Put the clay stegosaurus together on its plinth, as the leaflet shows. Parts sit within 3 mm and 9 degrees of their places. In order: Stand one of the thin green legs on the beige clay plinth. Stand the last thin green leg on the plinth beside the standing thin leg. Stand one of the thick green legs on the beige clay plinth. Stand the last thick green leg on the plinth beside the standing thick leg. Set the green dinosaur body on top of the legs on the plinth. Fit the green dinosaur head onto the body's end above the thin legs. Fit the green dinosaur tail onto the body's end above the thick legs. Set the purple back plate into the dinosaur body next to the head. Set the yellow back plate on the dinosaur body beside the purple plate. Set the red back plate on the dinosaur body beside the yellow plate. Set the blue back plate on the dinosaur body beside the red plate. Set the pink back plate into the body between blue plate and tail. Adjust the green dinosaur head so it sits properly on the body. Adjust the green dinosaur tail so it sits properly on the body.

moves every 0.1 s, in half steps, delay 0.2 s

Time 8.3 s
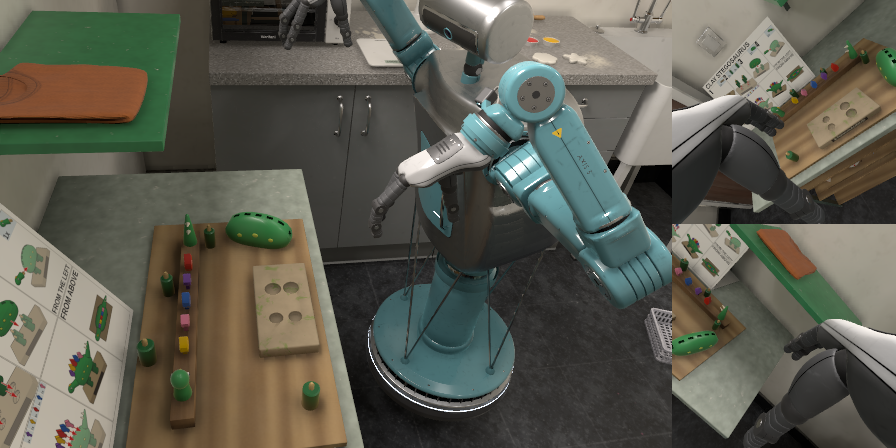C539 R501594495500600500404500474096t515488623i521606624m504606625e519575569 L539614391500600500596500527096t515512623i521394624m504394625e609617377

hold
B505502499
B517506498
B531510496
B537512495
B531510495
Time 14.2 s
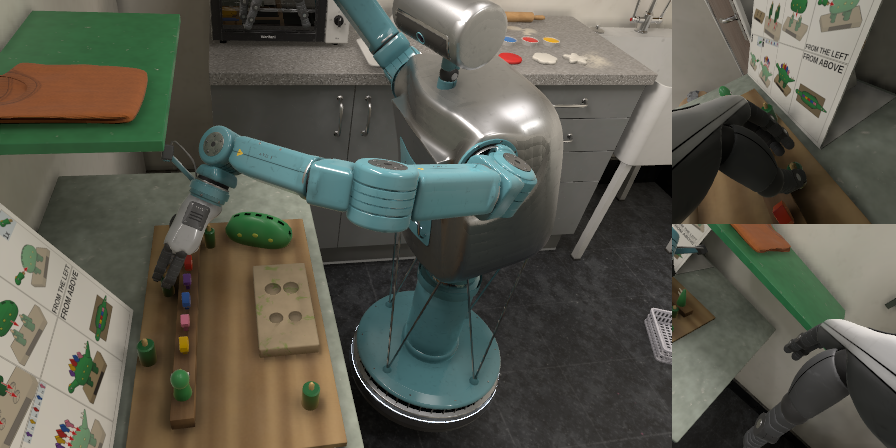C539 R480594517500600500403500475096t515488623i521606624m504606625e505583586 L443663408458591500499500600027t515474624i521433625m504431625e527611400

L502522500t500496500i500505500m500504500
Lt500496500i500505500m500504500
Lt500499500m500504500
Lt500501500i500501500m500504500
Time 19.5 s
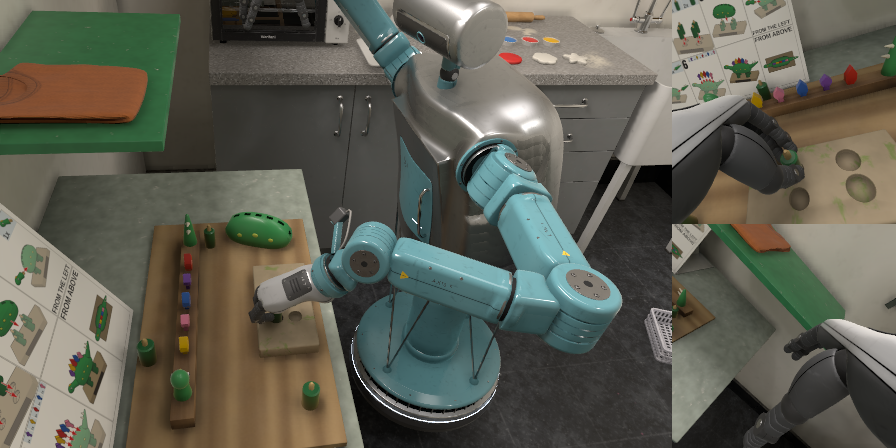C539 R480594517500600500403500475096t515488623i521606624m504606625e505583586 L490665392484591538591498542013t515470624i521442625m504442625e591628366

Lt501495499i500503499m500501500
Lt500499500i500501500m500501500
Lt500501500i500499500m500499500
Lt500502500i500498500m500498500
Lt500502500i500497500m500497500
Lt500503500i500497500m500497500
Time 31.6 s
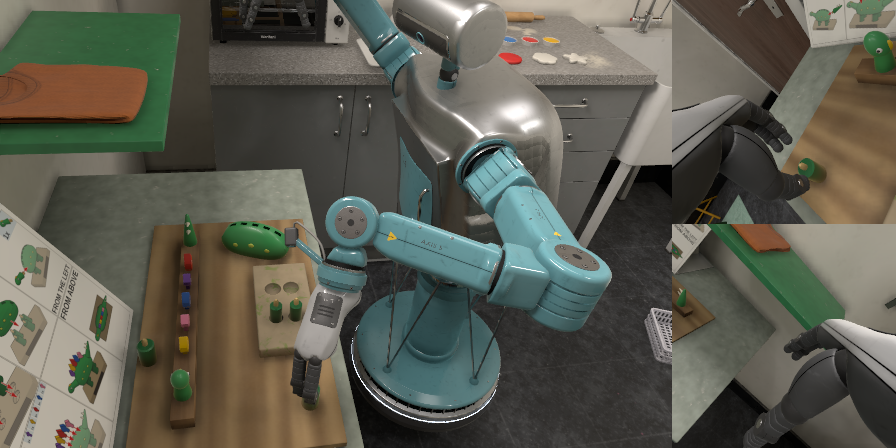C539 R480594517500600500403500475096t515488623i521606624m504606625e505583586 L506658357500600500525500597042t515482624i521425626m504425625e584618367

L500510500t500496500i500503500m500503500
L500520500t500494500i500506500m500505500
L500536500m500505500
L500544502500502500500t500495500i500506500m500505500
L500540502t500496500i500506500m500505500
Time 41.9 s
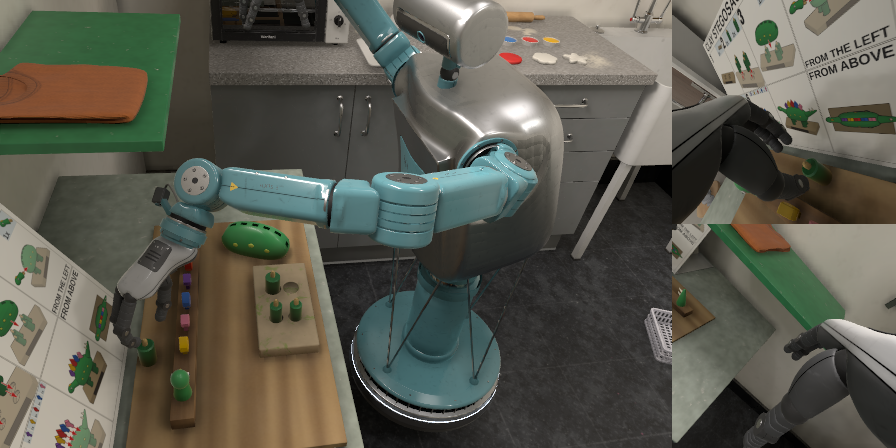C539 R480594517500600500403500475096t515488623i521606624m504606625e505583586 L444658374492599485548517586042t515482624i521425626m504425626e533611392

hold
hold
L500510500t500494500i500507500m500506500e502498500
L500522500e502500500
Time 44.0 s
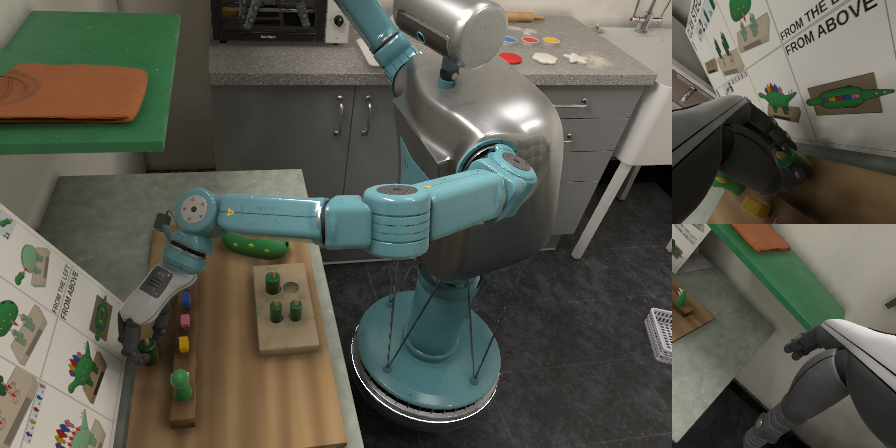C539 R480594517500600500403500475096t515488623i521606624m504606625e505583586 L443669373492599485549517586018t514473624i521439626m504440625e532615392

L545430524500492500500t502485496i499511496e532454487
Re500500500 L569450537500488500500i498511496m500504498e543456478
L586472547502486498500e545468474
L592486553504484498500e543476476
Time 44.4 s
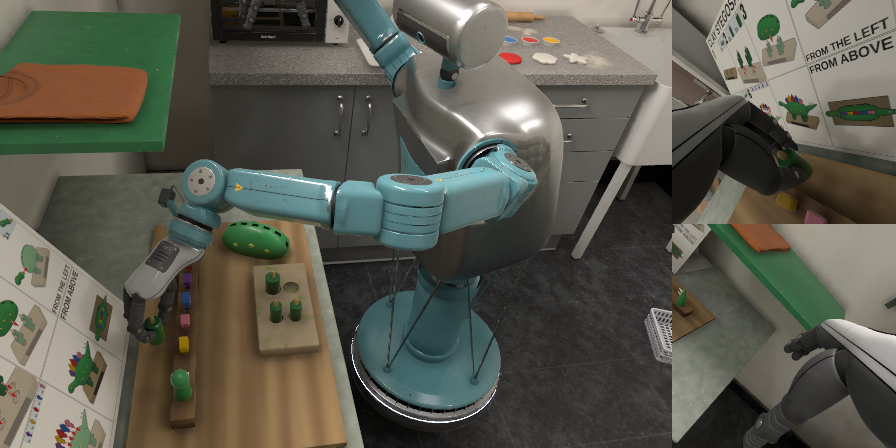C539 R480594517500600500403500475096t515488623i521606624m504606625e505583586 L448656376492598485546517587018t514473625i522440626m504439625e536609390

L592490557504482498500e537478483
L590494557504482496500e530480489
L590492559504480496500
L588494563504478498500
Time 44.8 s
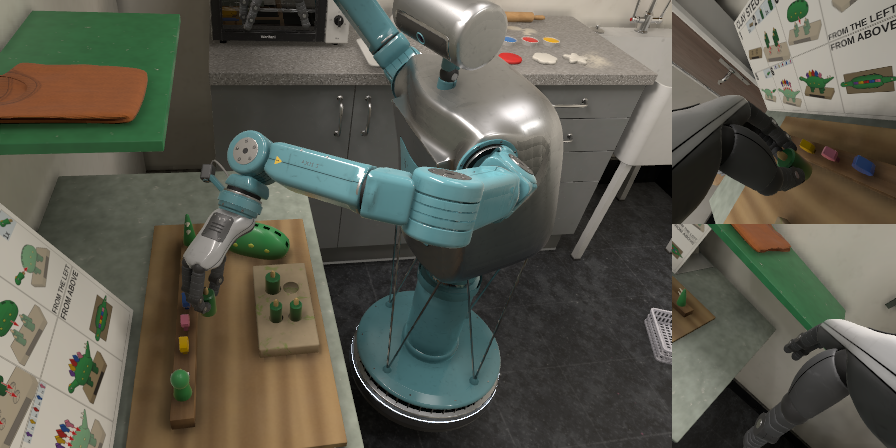C539 R480594517500600500403500475096t515488623i521606624m504606625e505583586 L467652387493599485536516592018t514473625i521440626m504440625e546603385

L583496569504476498500e507468514
L577500573504472496500e499450530
L565514566504474496500e491456534
L542544546504482498500e481486523
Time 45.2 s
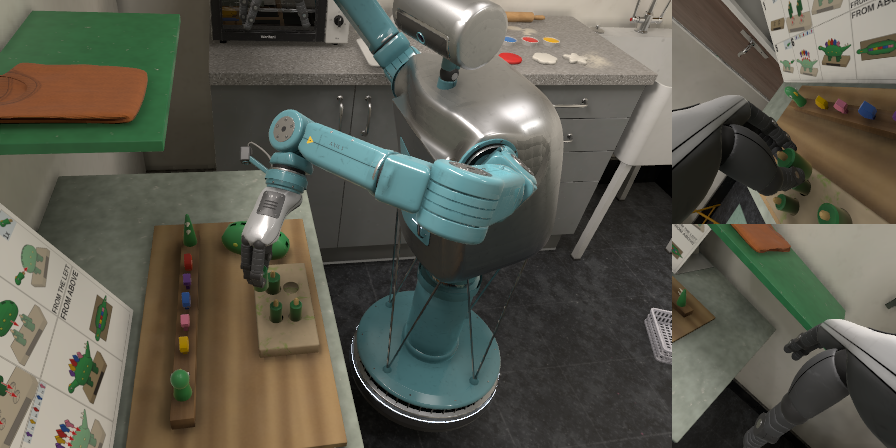C539 R480594517500600500403500475096t515488623i521606624m504606625e505583586 L485651400496599487523514596018t514473625i521440626m504440625e549598385

L521558525504490498500
L508552510
L502534504
L500516502
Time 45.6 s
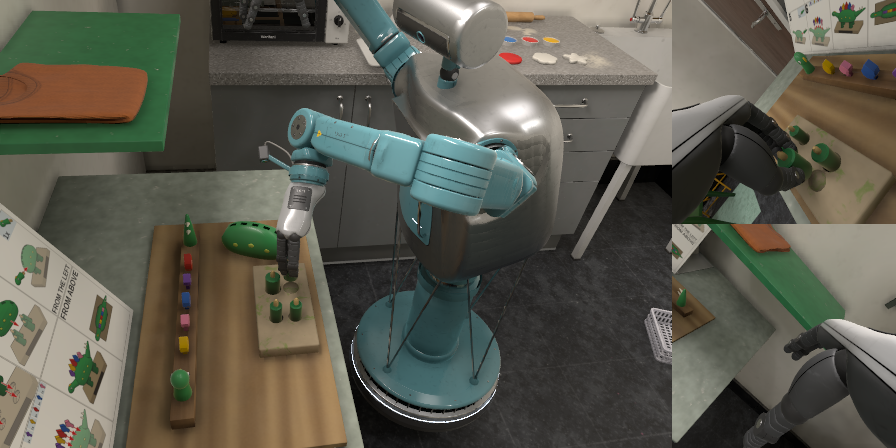C539 R480594517500600500403500475096t515488623i521606624m504606625e506583586 L495658410499599489510511599018t514473625i521440626m504440625e546594390

L500504500
hold
hold
hold
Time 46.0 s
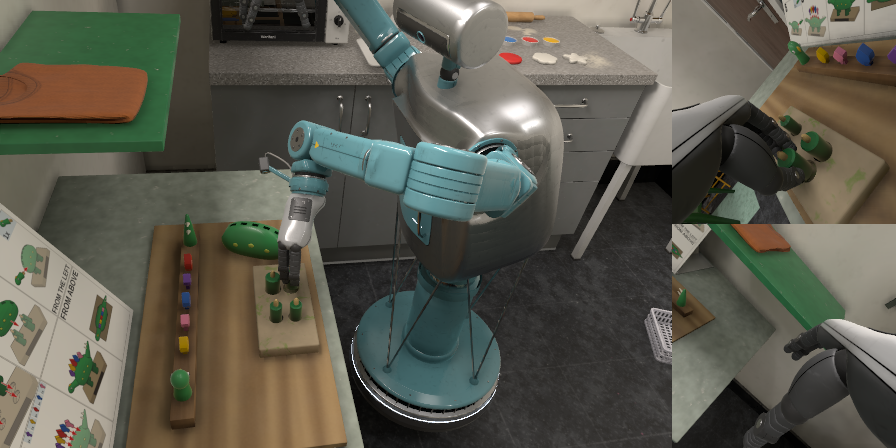C539 R480594517500600500403500475096t515488623i521606624m504606625e505583586 L495662410499599489509511599018t514473625i521440626m504440625e545596390

L500500500500500502500
hold
L502502500498500504500
hold
L500502500500500504500
L500502500500498504500
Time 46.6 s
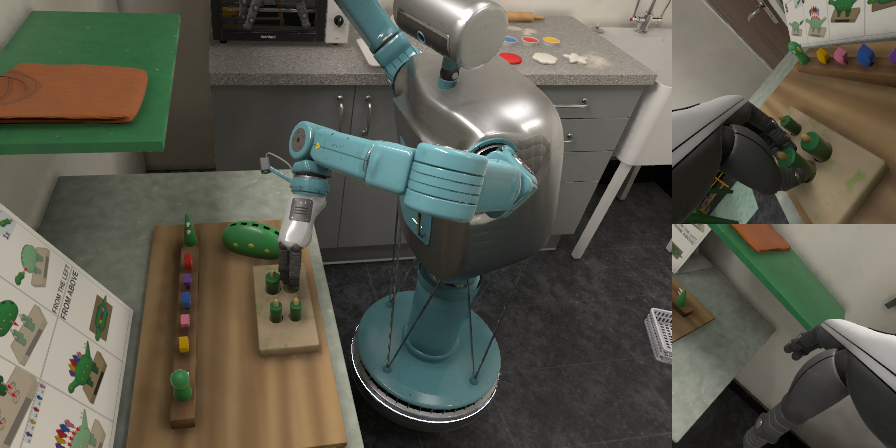C539 R480594517500600500403500475096t515488623i521606624m504606625e505583586 L496663410498599489509511599018t514473625i521440626m504440625e545596389

L502502500498500504500
L502502500498500504500
L500502500t503484496m500503499
L500506500
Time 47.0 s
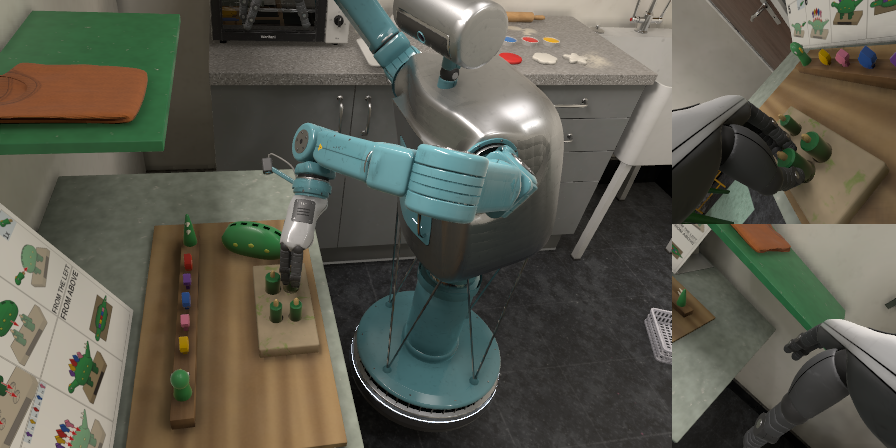C539 R480594517500600500403500475096t515488623i521606624m504606625e505583586 L496663410495599488508512599018t514473625i521440626m504440625e545597389

L500510500
L500510500
L500510500
L500510500
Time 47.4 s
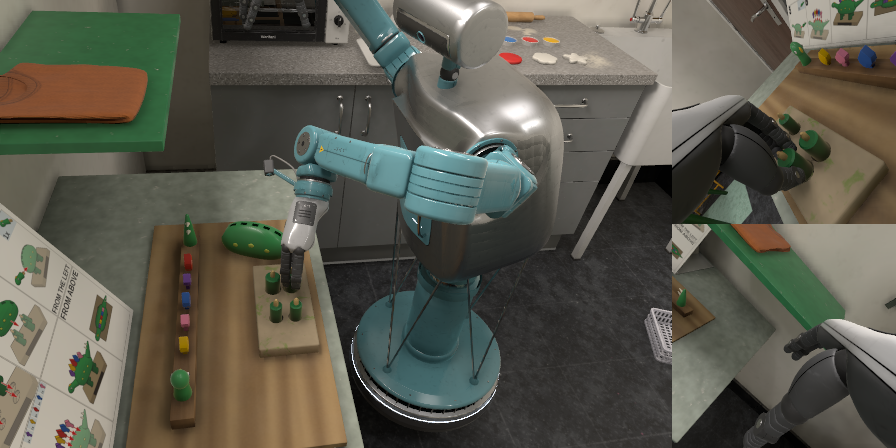C539 R480594517500600500403500475096t515488623i521606624m504606625e505583586 L496664410494599488508513599018t515473625i521440626m504440625e545597389

hold
L500500500
hold
hold
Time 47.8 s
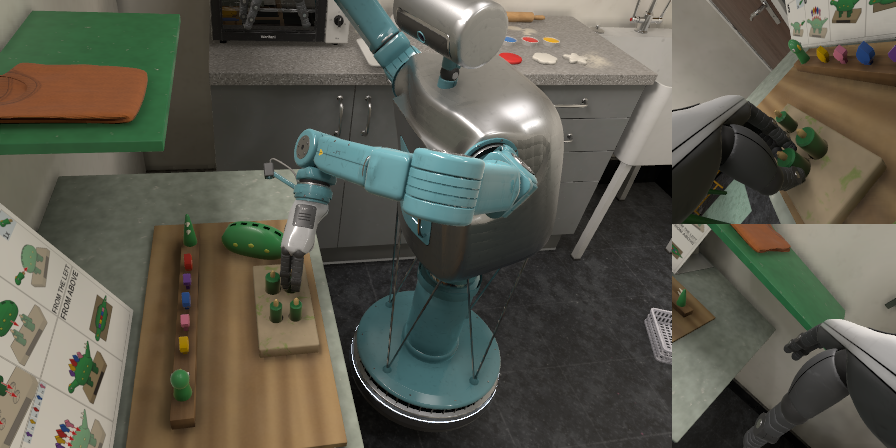C539 R480594517500600500403500475096t515488623i521606624m504606625e505583586 L496666410494599488508513599018t515473625i521440626m504440625e544598389

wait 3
Lt502488497i500509497m500502499
Lt501496499i500503499m500501500
Lt500501500i500499500m500499500
Lt500501500m500498500
Lt500502500i500498500m500498500
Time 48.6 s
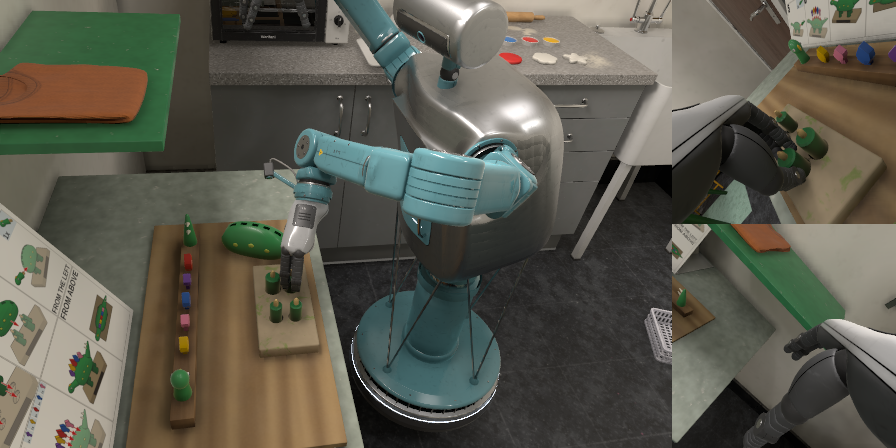C539 R480594517500600500403500475096t515488623i521606624m504606625e505583586 L496665410494599488508513599019t515474625i521439626m504440625e544598389

Lt500502500i500498500m500497500
Lt500505500i499493500m500493500
Lt500509500i500487499m500488500
Lt500513500i500484499m500485500
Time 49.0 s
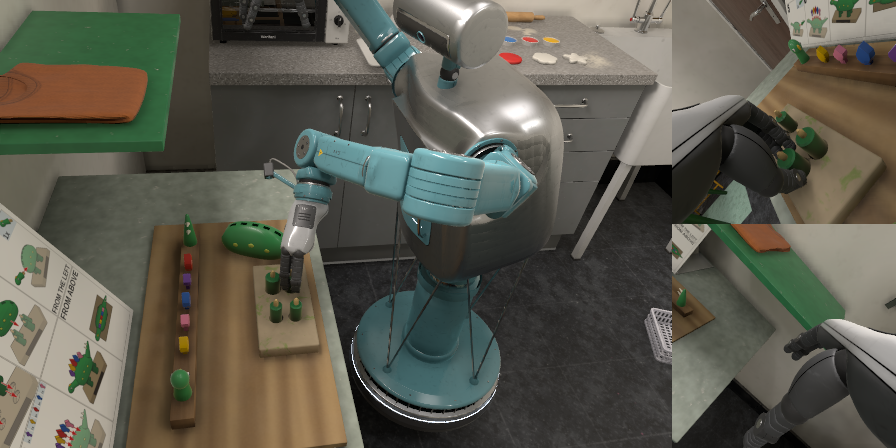C539 R480594517500600500403500475096t515488623i521606624m504606625e505583586 L496666410494599488508513599025t515476625i521437626m504437625e544598389

Lt501515499i500483499m500483500
Lt501517500i500483500m500482500
Lt500511500i500488500
Lt500504500
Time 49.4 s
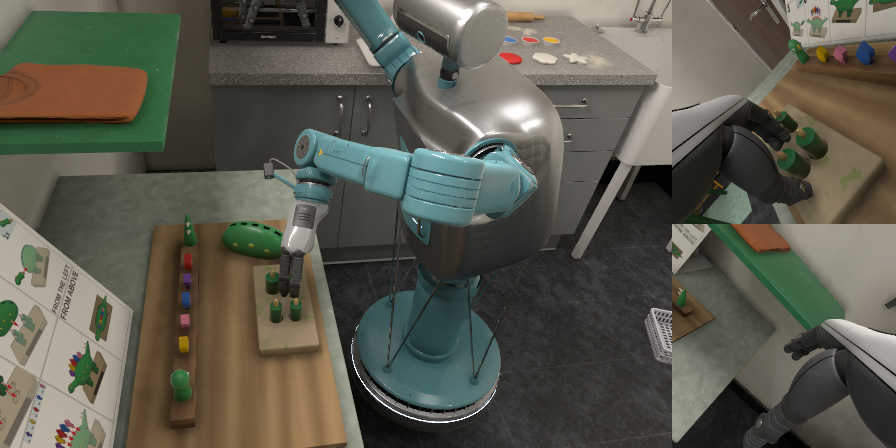C539 R480594517500600500403500475096t515488623i521606624m504606625e505583586 L496666410494599488508513599058t515491624i521418625m504418625e544598389

hold
L500498500t500499500
L502486502
L500472506
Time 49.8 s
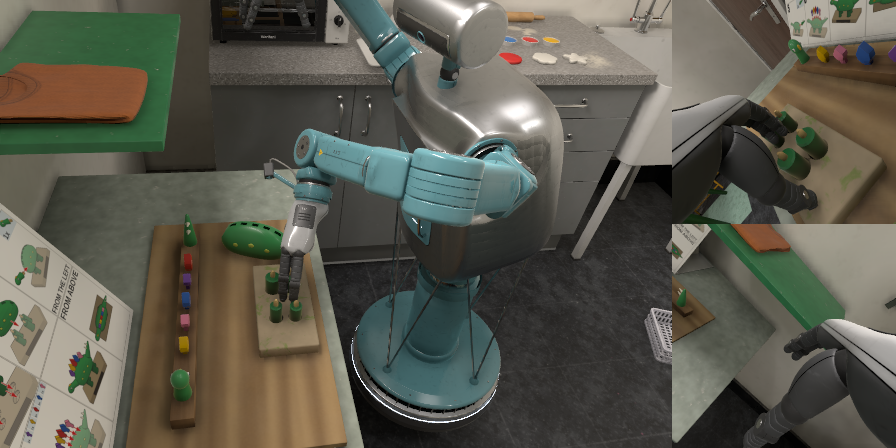C539 R480594517500600500403500475096t515488623i521606624m504606625e505583586 L496666410494599488508513599074t515498625i521408625m504409625e544598389

L495454516502502500500
L485446531504504500500
L468464553506506496500e478466545
L453486572508508494500e457468568
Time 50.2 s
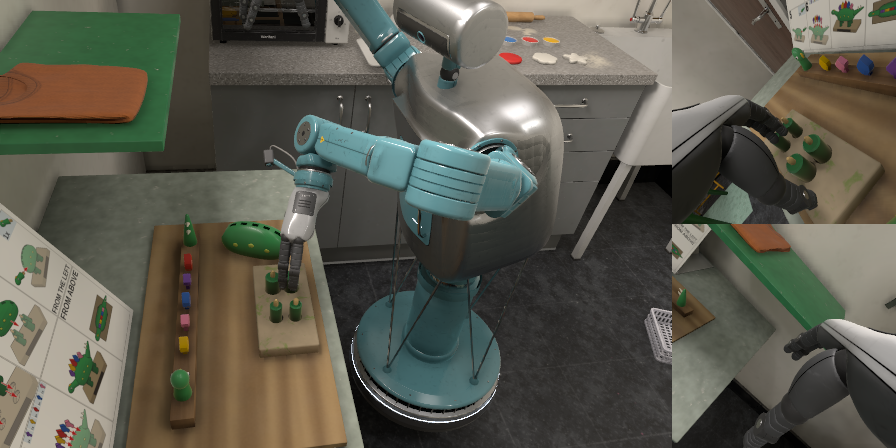C539 R480594517500600500403500475096t515488623i521606624m504606625e505583586 L495658412494599489509512599074t515498625i521408625m504408625e545596390

L443498578508508494500e449484568
L443500578510508496500e448498564
L447500574510508496500
L453502568508508496500
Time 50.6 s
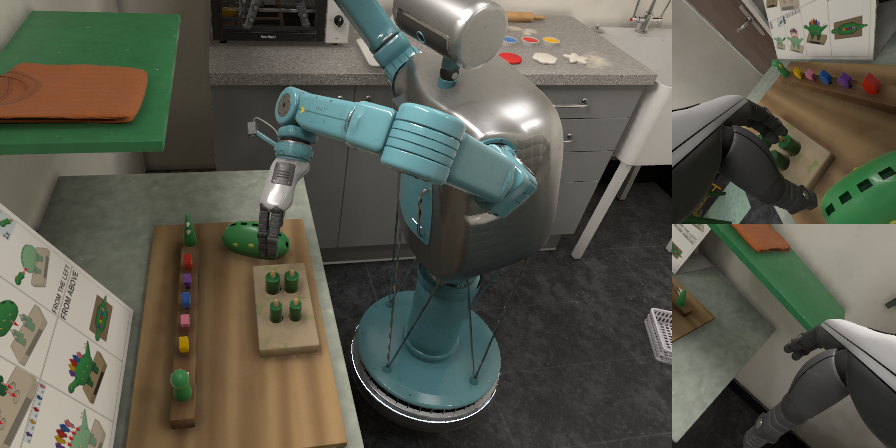C539 R480594517500600500403500475096t515488623i521606624m504606625e505583586 L485655427497600494514506599074t515498625i521408625m504408625e538590401

L468512545506506498500
L483520523
L494514506502502500500
hold
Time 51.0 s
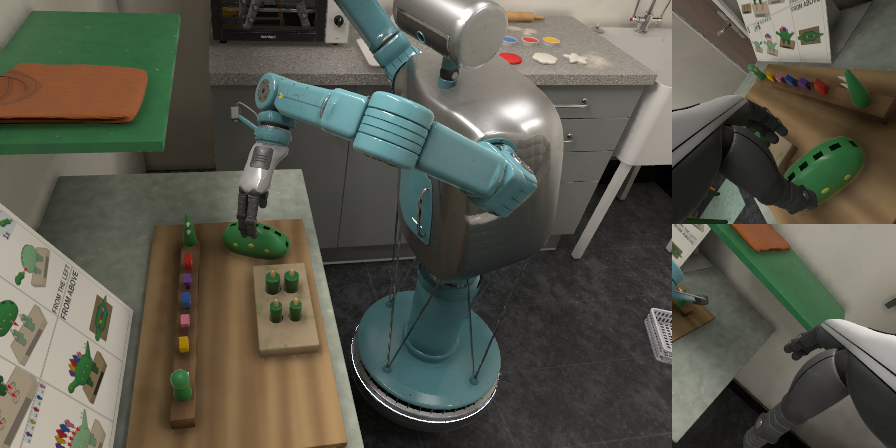C539 R480594517500600500403500475096t515488623i521606624m504606625e505583586 L477657440500600499519501598074t515498625i521408625m504408625e529592412

L500500500
hold
hold
L500514500t500496500i500505500m501505500
L502528500
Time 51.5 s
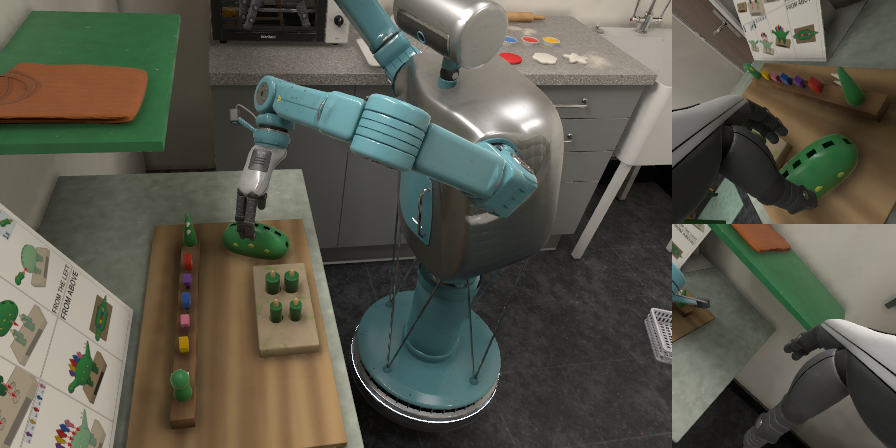C539 R480594517500600500403500475096t515488623i521606624m504606625e505583586 L476658440500600500520500598074t515498625i521408625m504408625e528593412

L502546498i500505500m500505500
L500558498t500496500i500505500m500505500
L500552500i500505500m500505500
L500536500t500496500i500505500m500505500e490512506
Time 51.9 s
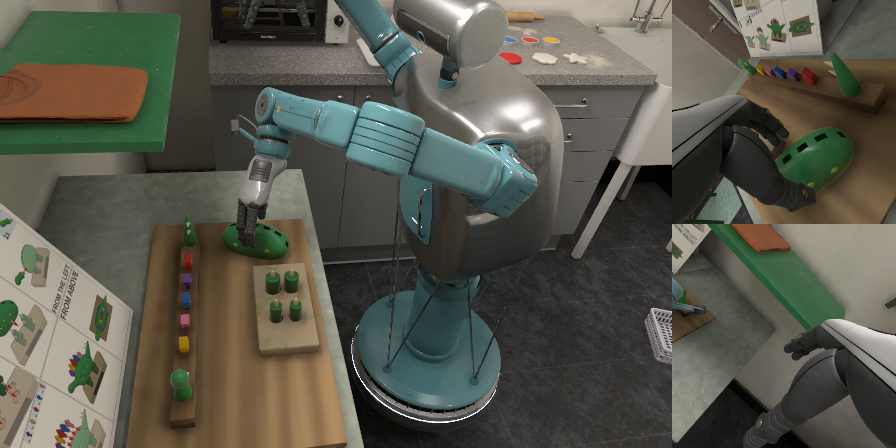C539 R480594517500600500403500475096t515488623i521606624m504606625e505583586 L477665440500600500520500598066t515494625i521414625m504414625e527596412

L500518500t500496500i500505500m500505500
L500506500i500505500m500505500
Lt500496500i500505500m500505500
Li500502500m500501500
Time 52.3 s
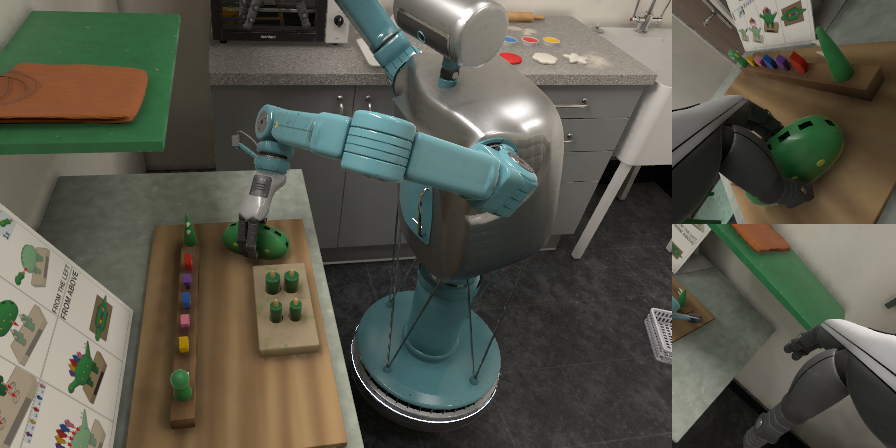C539 R480594517500600500403500475096t515488623i521606624m504606625e506583586 L477672440500600500520500598055t515490625i521420625m504420625e525599412

Lt501489499i500506499m500502499
Lt501482498i500510499m500504499
Lt501481498i500511499m500506499
Lt501480497i500513498m500508498
hold
Lm500508499
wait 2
L502486498
L506470496500504500500
L517458485500514502500
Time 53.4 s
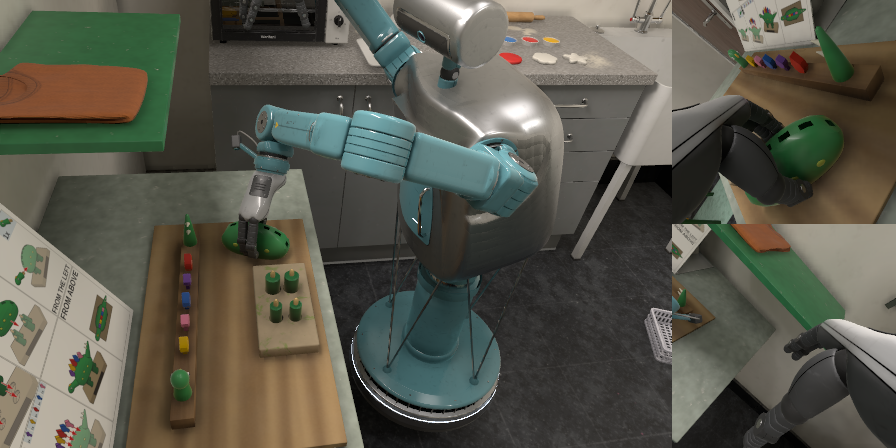C539 R480594517500600500403500475096t515488623i521606624m504606625e505583586 L477672440500600500520500598052t515489624i521422625m504422625e525599412

L531452475500526500500
L539456467500532500500
L539462465500534500500
L537466465500536500500
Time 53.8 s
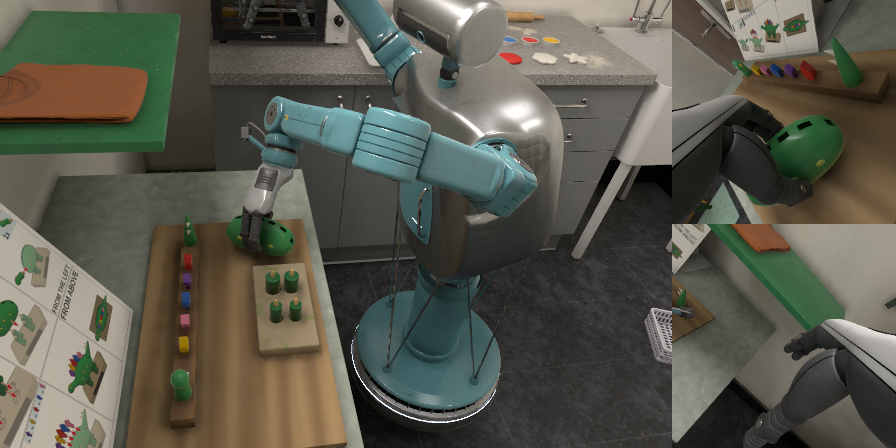C539 R480594517500600500403500475096t515488623i521606624m504606625e506583586 L480665437500600500530500596052t515489624i521422625m504422626e530595407

L535468465500536498500
L531472463500536498500e566498445
L527476463500536498500e568502447
L523478461500536500500
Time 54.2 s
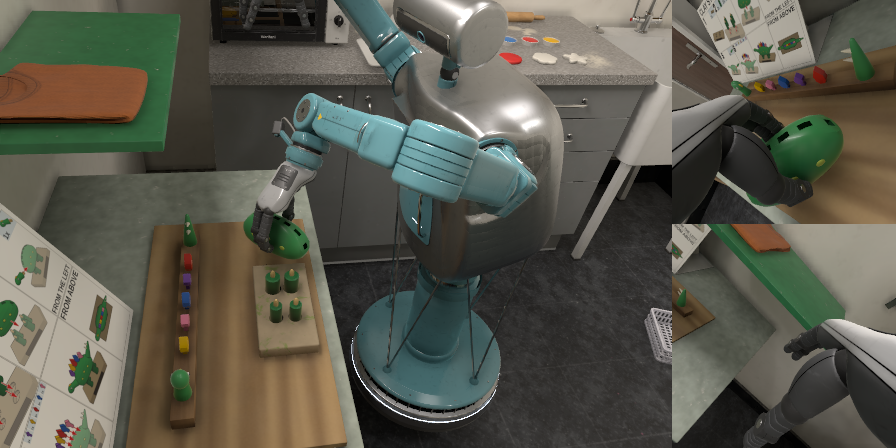C539 R480594517500600500403500475096t515488623i521606624m504606625e505583586 L488658429500600500553500585052t515489624i521422625m504422626e543592394

L519478461500536500500
L514482459498536500500
L510484460498536500500
L508486460500534498500e554548458
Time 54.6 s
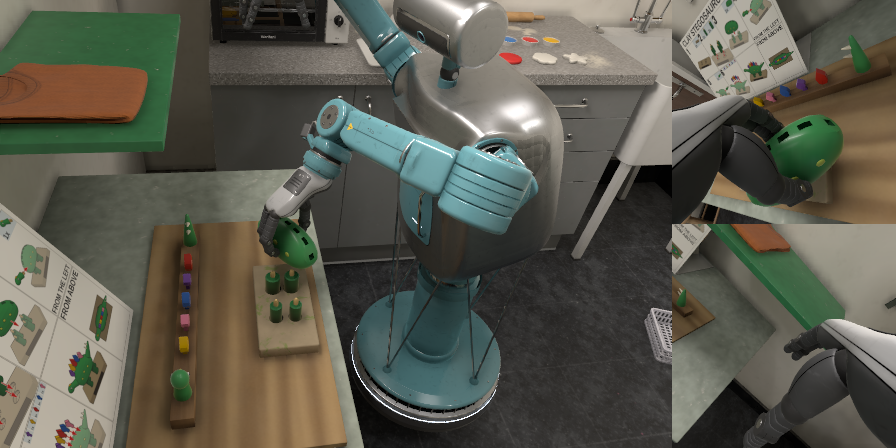C539 R480594517500600500403500475096t515488623i521606624m504606625e506583586 L493654421500600500574500568052t515489624i521422625m504422626e558595382

L504488458500534500500
L498492456500536500500
L496494456498536500500
L494496458498534500500
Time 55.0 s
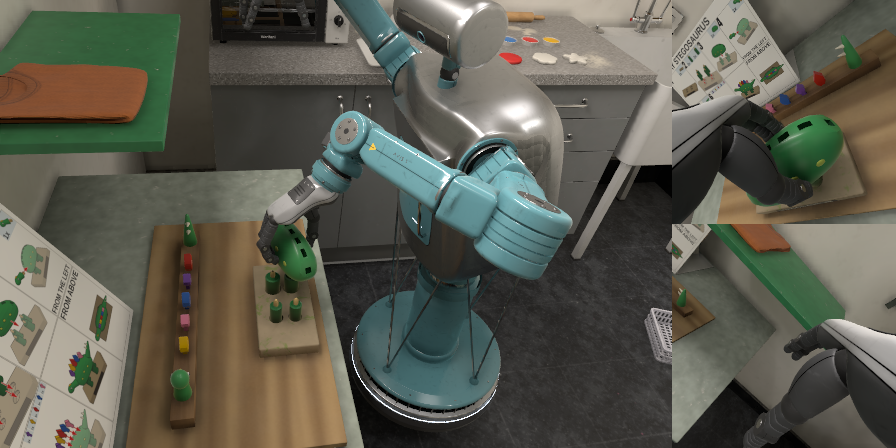C539 R480594517500600500403500475096t515488623i521606624m504606625e505583586 L494651412500600499588500547052t515489624i521422625m504422626e570604373

L495498462500532500500
L495508474500524500500
L497518486500512500500
L500514496
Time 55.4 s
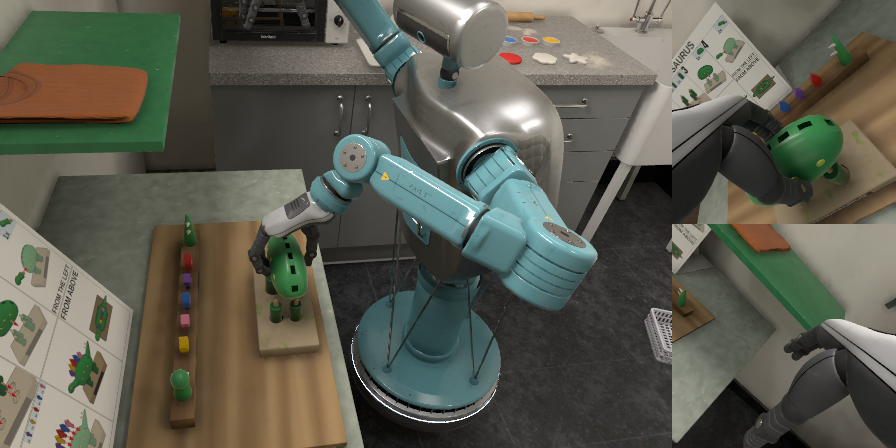C539 R480594517500600500403500475096t515488623i521606624m504606625e505583586 L493651404500600499597500523052t515489624i521422625m504422626e578612369

L500504500498502500500
hold
L500496502500500500500
hold
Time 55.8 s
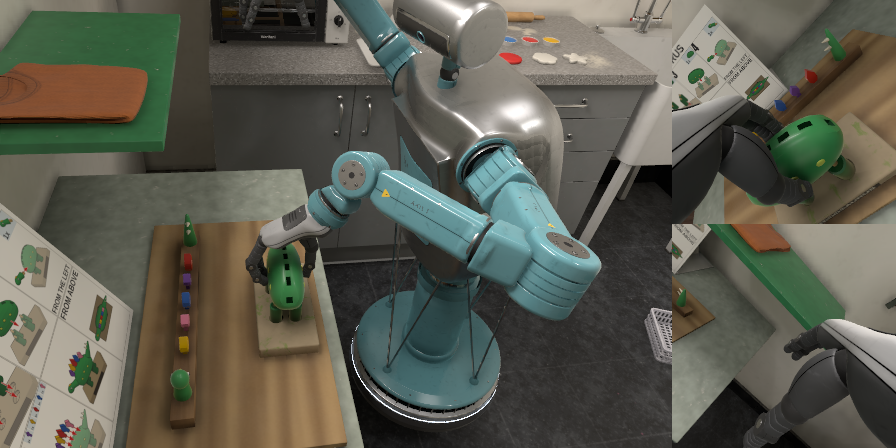C539 R480594517500600500403500475096t515488623i521606624m504606625e505583586 L493654402500600499598500518052t515489624i521422625m504422626e579614369

L500498500
L500502500
L500506500
L502506500
